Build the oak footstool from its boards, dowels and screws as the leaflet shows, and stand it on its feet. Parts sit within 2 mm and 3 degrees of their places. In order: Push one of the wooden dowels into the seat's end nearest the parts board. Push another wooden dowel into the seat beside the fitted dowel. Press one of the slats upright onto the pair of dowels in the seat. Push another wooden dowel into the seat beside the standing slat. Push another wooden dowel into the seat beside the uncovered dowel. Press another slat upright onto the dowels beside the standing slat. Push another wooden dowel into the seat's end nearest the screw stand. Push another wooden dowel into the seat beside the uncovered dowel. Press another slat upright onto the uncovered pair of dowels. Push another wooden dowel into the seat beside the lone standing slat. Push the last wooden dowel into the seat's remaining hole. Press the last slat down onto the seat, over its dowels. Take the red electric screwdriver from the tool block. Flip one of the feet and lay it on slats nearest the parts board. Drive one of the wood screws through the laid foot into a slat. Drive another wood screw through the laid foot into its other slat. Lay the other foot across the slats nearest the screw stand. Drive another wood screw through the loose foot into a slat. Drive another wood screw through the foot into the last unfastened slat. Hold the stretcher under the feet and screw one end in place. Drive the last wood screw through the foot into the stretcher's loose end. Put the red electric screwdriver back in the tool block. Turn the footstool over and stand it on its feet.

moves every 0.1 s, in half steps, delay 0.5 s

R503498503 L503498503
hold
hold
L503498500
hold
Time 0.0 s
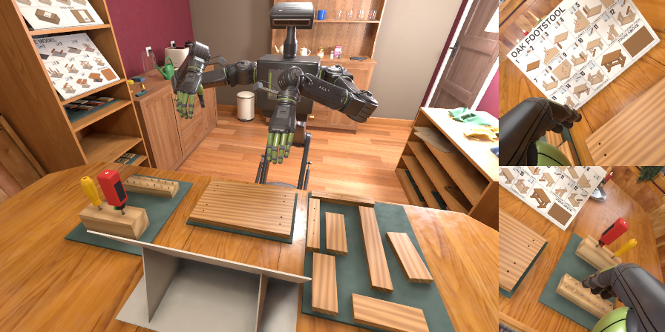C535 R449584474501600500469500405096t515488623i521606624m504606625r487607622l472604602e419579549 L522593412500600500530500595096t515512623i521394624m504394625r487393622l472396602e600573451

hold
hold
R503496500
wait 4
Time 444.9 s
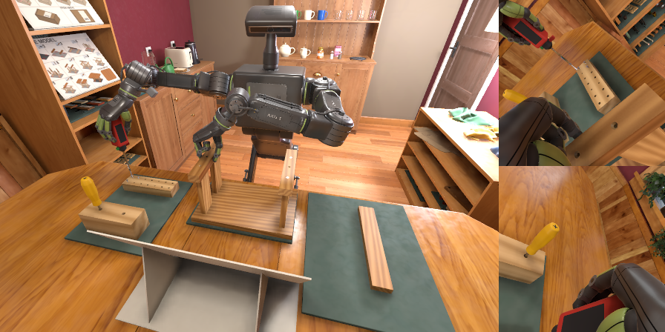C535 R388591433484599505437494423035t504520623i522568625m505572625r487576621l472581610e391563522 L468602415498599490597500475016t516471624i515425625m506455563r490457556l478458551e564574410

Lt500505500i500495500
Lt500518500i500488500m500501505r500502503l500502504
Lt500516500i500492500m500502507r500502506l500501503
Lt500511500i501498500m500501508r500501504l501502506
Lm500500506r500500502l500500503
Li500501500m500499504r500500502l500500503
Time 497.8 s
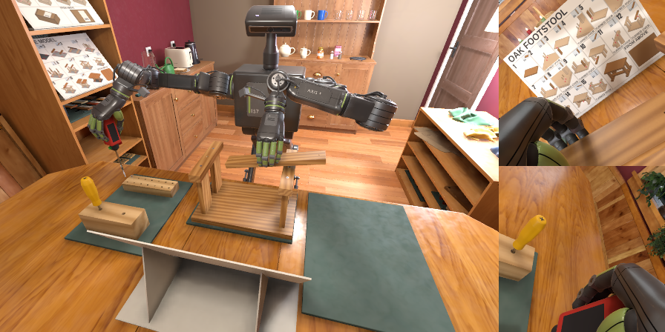C535 R381591435483598505437493423035t504520623i522568625m505572626r487576622l471568609e392566525 L508596404502600499525501597044t515483624i521424626m504424625r487424622l473426609e588561410

hold
Rl499501500
hold
R517486497
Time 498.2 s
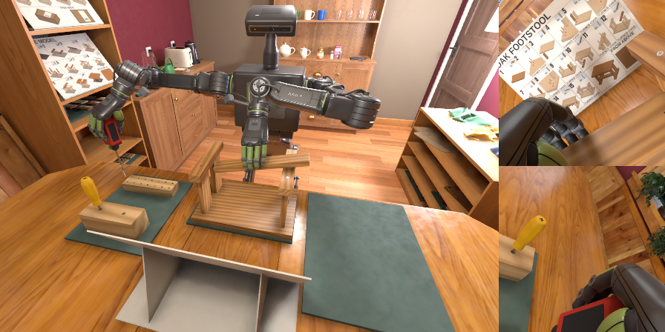C535 R381591435483598505437493423035t504520623i522568625m505572626r487576621l473569609e392565525 L502600406504600498525501597044t515483624i521424626m504424625r487424622l473426609e580561409

R541466492500498500500
R565446487e500464470
R580434482501496501500e503448462
R587430480501496501500e507440454
R587430480501496501500
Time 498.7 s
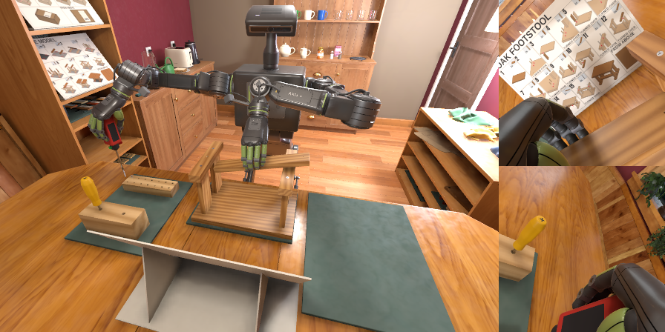C535 R381591435483598505437493423035t504520623i522568625m505572626r487576621l472570610e391565524 L502600406503600498525501597044t515483624i521424626m504424625r487424622l473426609e581561409

R586430482500496500500
R586430482500496500500
R586430482500496500500
R586430482500496500500t503531491r501496499l501499500e537434449
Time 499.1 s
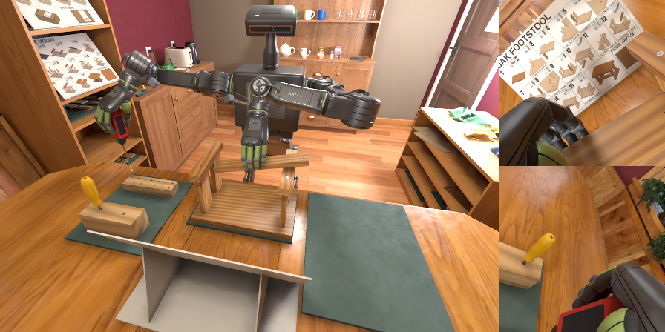C535 R395580431483598504439493421035t504520623i522568625m505572626r487576621l472570610e392555516 L502600406503600498525501597044t515483624i521424626m504424625r487424622l473426609e581561409

R587432480501496501500e542432449
R588436479e548436449
R590446480501498499500e549444450
R593460480501496499500e555444459
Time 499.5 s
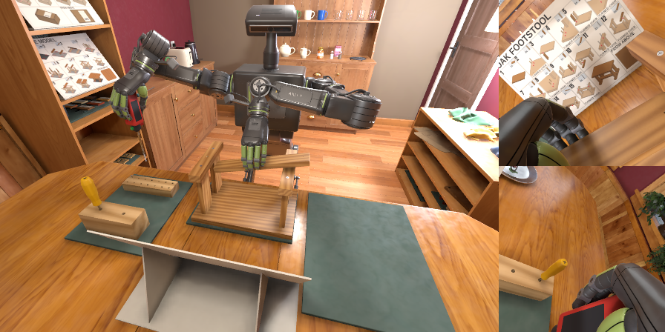C535 R414566426482598504441493420035t504520623i522568625m505572626r487576621l472570610e397542504 L502600406503600498525501597044t515483624i521424626m504424625r487424622l473426609e580561409

R591476479e560442465
R591490479e558454461
R590500480e557468454
R591506479e556476451 L501498501
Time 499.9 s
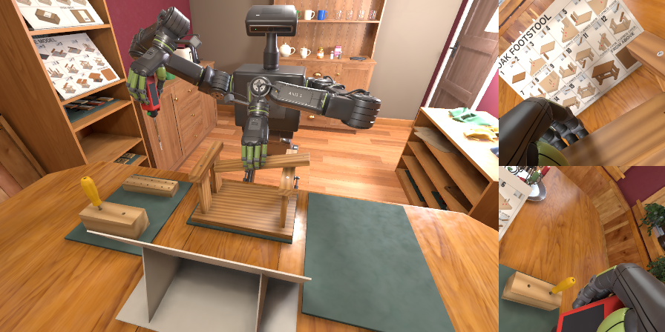C535 R433552421482598504443493418035t503520623i522568625m505572626r488576621l473569610e407528493 L502600406503600498525501597044t515483624i521424626m504424625r487424622l473426609e580561409

R584508480e555480456
R573506483
R552502491
R524498498 Lt498468491m500512496l501502501
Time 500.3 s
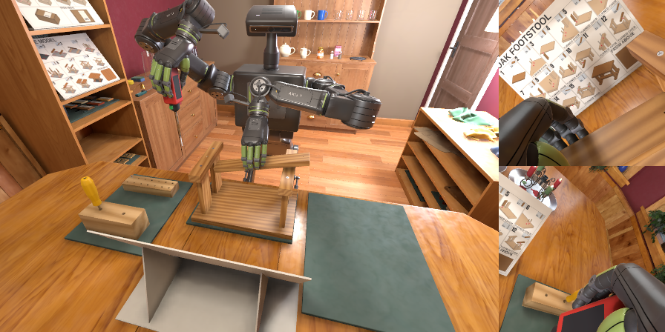C535 R453548416482598504444493417035t503520623i522568625m505572626r488576621l473569610e420518484 L502600406503600498525501597044t515483624i521424626m504424625r487424622l473426609e580561409

hold
hold
Ll500499500
hold
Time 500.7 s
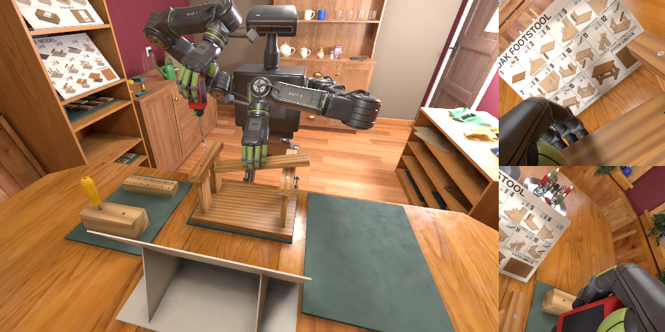C535 R470551412482598504444493417035t503520623i522568625m505572626r488576621l473569610e431514476 L502600406503600498525501597044t515483624i521424626m504424625r487424622l473426609e580561409

hold
R502498504t505531491i498486496m500491498
hold
Lt501468491
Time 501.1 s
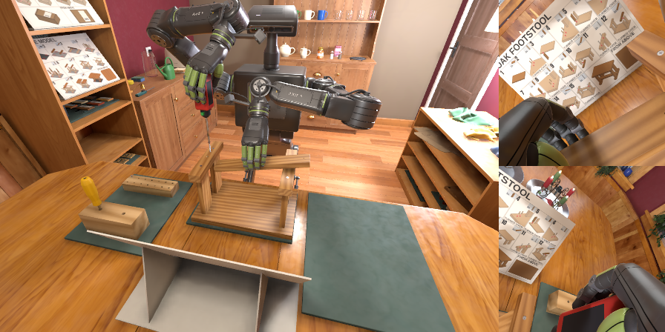C535 R471551411483598504444493417035t503520623i522568625m505572626r488576621l473569610e431514476 L502600406503600498525501597044t514483624i521424626m504424625r487424622l473426610e580561409

hold
hold
L499500501504500498500
L496502499507500498500
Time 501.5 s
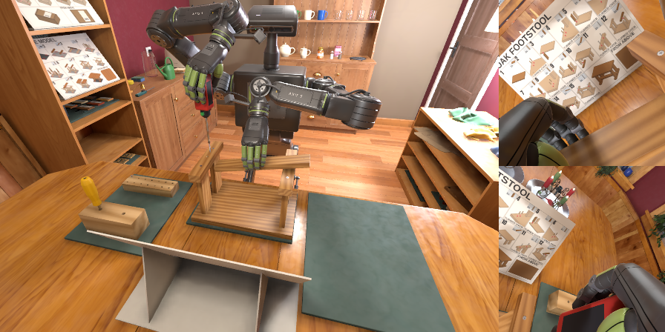C535 R471551412483598504444493417035t504520623i522568625m505572626r488576621l473569610e431514476 L502600406503600498525501597044t513483624i521424626m504424625r487423622l473425610e580561409

L491502497507500498500
L490502499506500500500t502468491i499518496r501503499l499500500
L489502503
L489500506
L493498504
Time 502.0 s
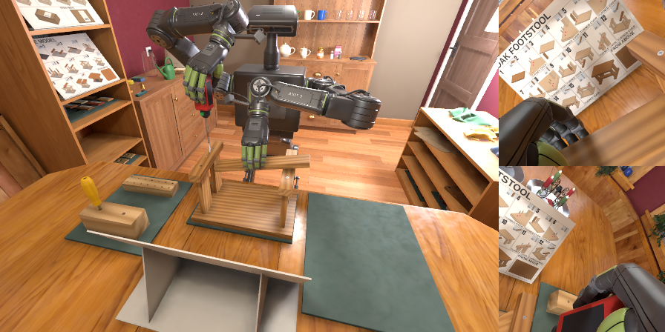C535 R471551412483598504444493417035t504520623i521568625m505572626r488576621l473569610e431514476 L502600406504600501525498597044t513483624i521424626m504424625r487423622l473425610e580561409

L497498503
hold
hold
L500496503500502500500
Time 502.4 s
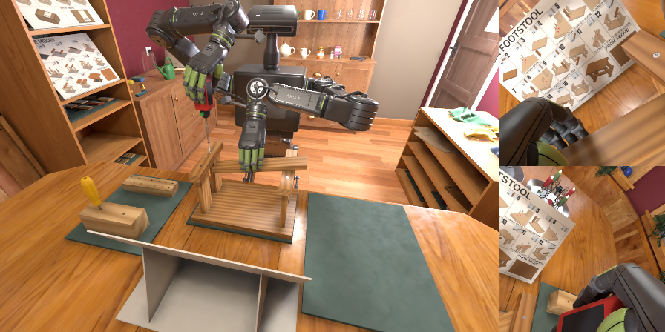C535 R471551412483598504444493417035t504520623i521568625m505572626r488576621l473569610e431514476 L499601405504600504525495597044t514483624i520424625m504424625r488423621l472425610e577562409

L499496504499502499500
L499496504t503468491l500501500
Rl499500500
hold
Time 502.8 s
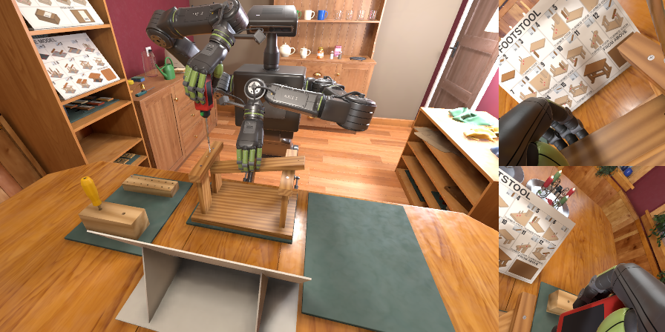C535 R471551412483598504444493417035t504520623i521568625m505572626r488576621l473569610e431514476 L499602406504600504525495597044t514483624i520424625m504424625r488423621l472424610e577562409

hold
L502498504
L500498506
hold
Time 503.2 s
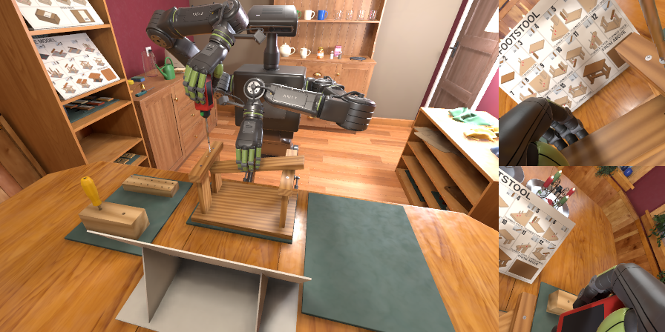C535 R471551412483598504444493417035t504520623i521568625m505572626r488576621l472569610e431514476 L498601406504600503525496597044t515483624i520424625m504424625r488424621l472425610e576562409

Rt504531491m500490497r500496500l501499500
hold
hold
R494490503 L500496503499502499500
R488484507 L497496503499504499500
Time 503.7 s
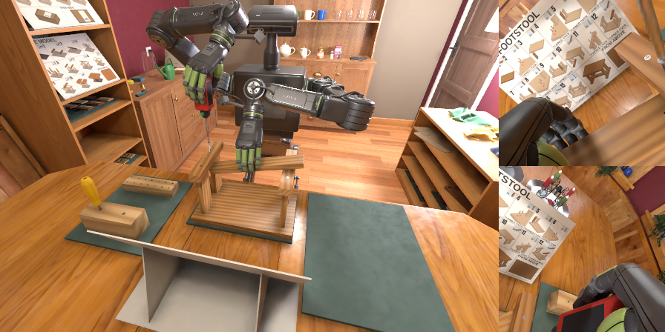C535 R471551412483598504444493417035t504520623i521568625m505572626r488576621l471569610e431514476 L498602406504600503526496597044t515483624i520424625m504424625r488424621l472425610e576562409

R486482509 L492498503t501468491r499502500l501501500
R488484507 L483500506
R493488504499500501500 L472504509
L459508511
L452510513
L451512514
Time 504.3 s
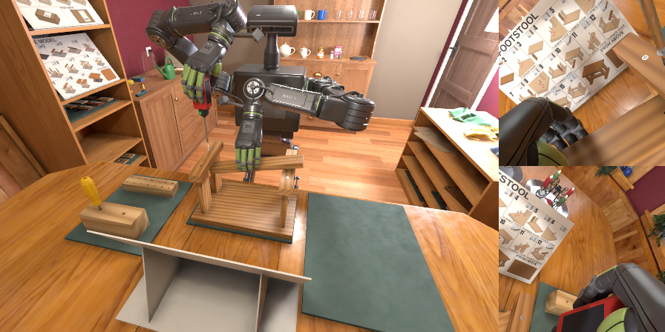C535 R469550412483598504444493417035t503520623i521568625m505572626r488576622l472568610e430514477 L497602406505600503527496596044t515483624i520424625m504424625r488424621l472425610e575562409

L459510514500500506500
L471508511502500510500
R503496503 L487504505503500514500l499500500
L500504503503500517500e524512495
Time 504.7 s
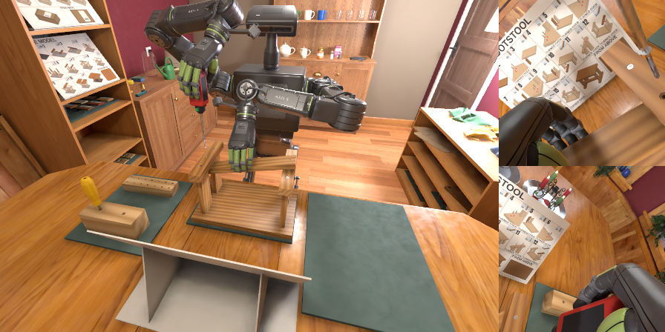C535 R468548413482598503444493417035t503520623i521568625m505572626r488576622l472568610e429514478 L490603408505600503527496596044t515483624i520424625m504424625r487424621l473425610e566563410

L508506500503500520500
L508508500505500521500
L507508501505500521500
L507506501505500518500
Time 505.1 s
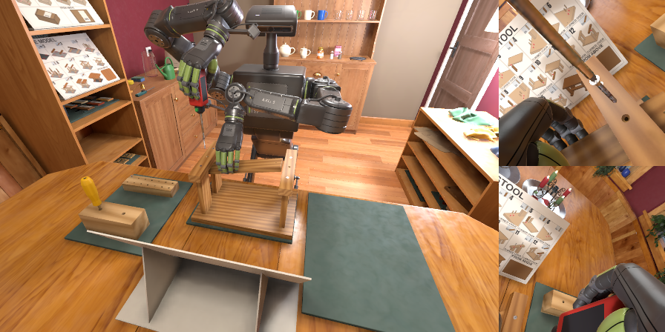C535 R467548413482598503444493417035t503520623i521568625m505572626r488576622l472568610e429514478 L481606410501600504527496596044t515483624i520424625m504424625r487424621l473425610e562566410

hold
L501498501500500503500
L500496503
hold
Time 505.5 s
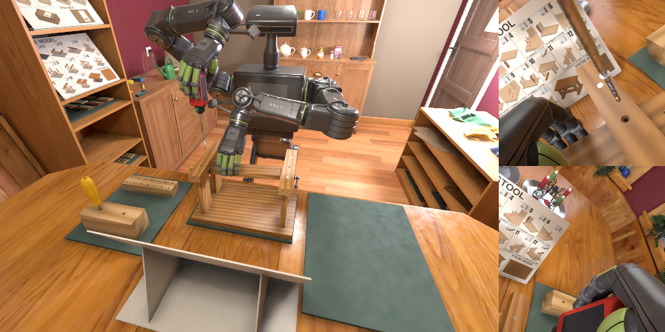C535 R468548413482598503444493417035t503520623i521568625m505572626r488576622l472568610e429514478 L482608410486599507528497596044t515483624i520424625m504424625r487424621l472425610e570571409

hold
hold
L514496500
L524494498497498500500
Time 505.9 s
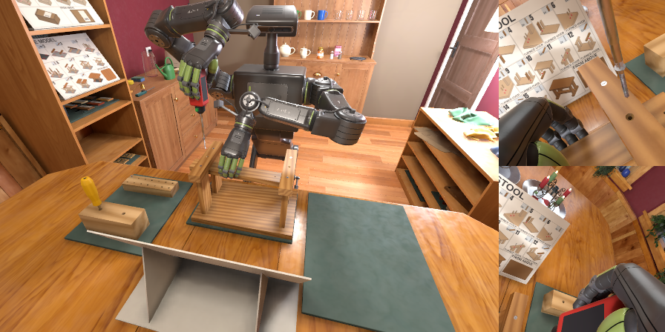C535 R468548413482598503444493417035t503520623i521568625m505572626r488576622l472568610e429514478 L482609410479597509528497596044t515483624i520424625m504424625r487424621l472425610e572573409

L523494496
L516496498
L513498498
L511498500
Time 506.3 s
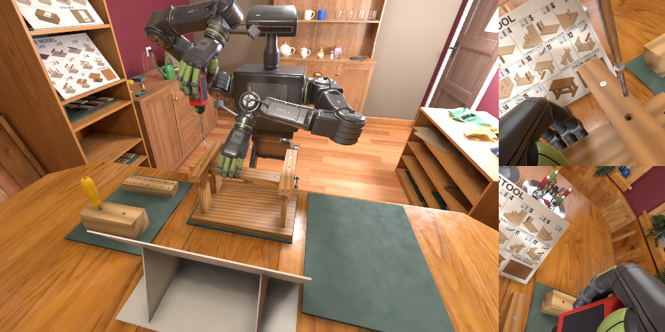C535 R467548413482598503444493417035t503520623i521568625m505572626r488576622l472568610e429514478 L483609410479597509528497596044t515483624i520424625m504424625r487424621l472425610e573572409

hold
Lt500468491l500501500
L501496501
hold
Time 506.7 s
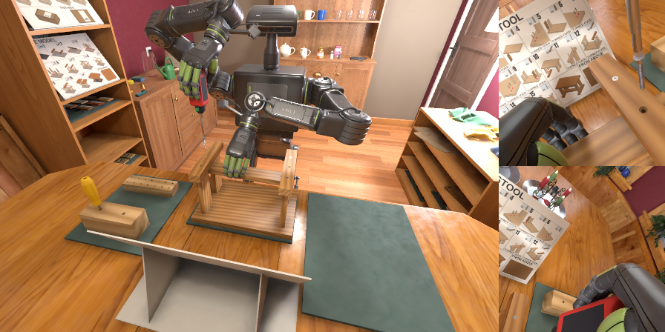C535 R468548413482598503444493417035t503520623i521568625m505572626r488576622l472568610e429514478 L486609409479597508527498596044t515483624i520424625m504424625r487424621l472425610e577573409

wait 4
L501486501
L501478501
L501482501
hold
hold
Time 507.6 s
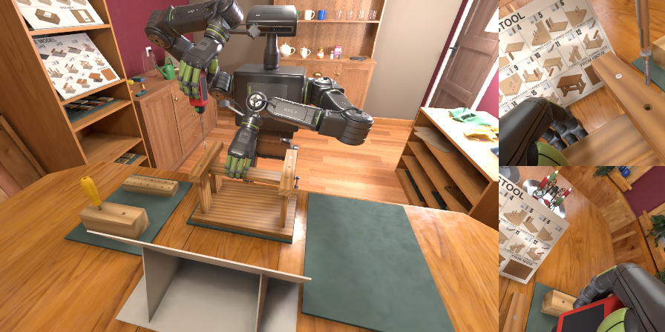C535 R468548413482598503444493417035t503520623i521568625m505572626r488576622l472568610e429514478 L487609409479597508527498596044t515483624i520424625m504424625r487424621l472426610e577573409

hold
R506506503 L511498500
R509516503 L521500498
R510520501 L525502496
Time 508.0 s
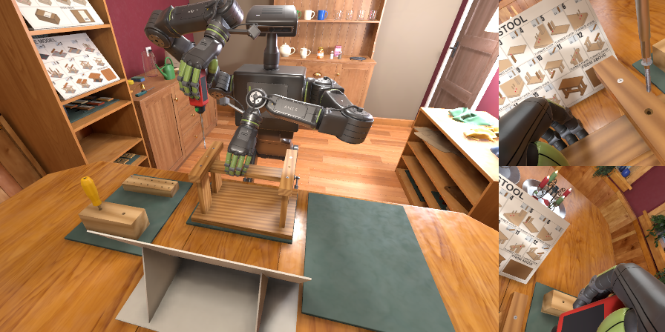C535 R468548413482598503444493417035t503520623i521568625m505572626r488576622l472568610e429514478 L487606409479598508527498596044t515483624i520424625m504424625r487424621l472426610e577571409

R510516501500502500500 L521500498
R506508503 L513498498
hold
hold
hold
